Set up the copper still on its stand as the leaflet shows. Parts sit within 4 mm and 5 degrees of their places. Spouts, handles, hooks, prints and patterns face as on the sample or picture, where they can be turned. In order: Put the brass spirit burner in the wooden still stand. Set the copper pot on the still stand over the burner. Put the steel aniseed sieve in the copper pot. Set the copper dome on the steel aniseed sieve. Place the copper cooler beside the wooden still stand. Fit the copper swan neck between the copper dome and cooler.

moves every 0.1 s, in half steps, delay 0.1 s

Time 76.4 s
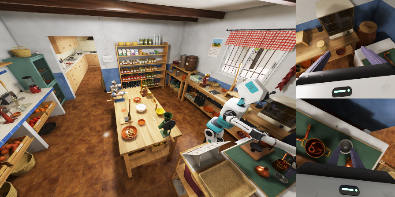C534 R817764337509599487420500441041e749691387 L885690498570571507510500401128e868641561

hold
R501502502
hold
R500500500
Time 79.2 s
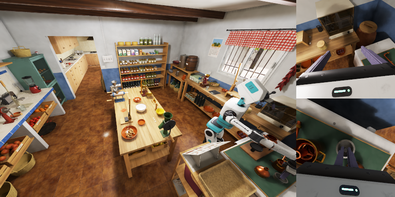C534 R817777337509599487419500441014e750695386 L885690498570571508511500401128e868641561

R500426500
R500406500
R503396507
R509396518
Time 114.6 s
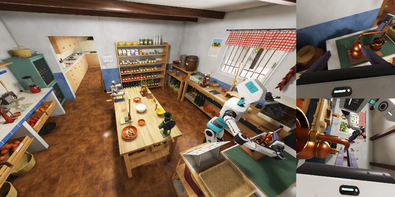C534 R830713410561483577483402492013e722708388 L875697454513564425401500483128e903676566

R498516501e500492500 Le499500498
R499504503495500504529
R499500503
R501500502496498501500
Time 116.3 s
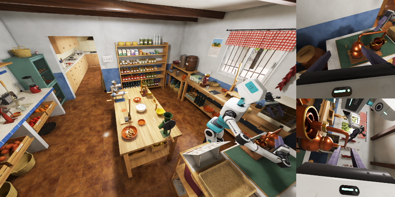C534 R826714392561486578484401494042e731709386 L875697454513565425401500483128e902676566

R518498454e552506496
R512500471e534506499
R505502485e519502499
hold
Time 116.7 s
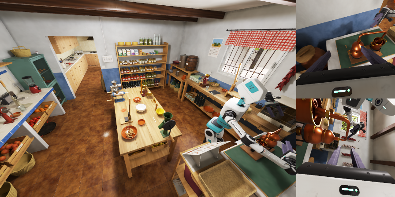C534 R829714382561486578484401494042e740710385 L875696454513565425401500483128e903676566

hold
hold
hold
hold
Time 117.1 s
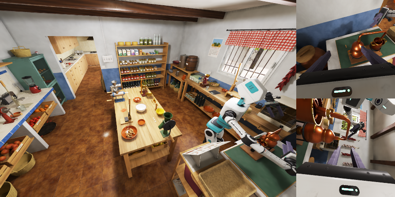C534 R829715382561486578484401494042e740709385 L875697454513565425401500483128e902676566

hold
hold
hold
hold
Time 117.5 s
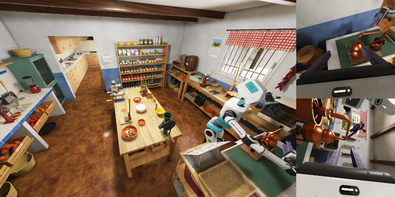C534 R829715382561486578484401494042e740709385 L875697454513565425401500483128e902676566

hold
hold
hold
hold
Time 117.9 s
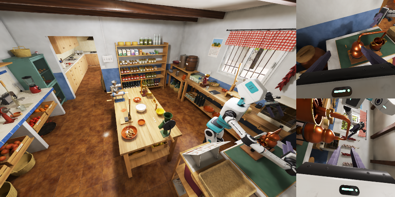C534 R829715382561486578484401494042e740709385 L875697454513565425401500483128e902676566

done
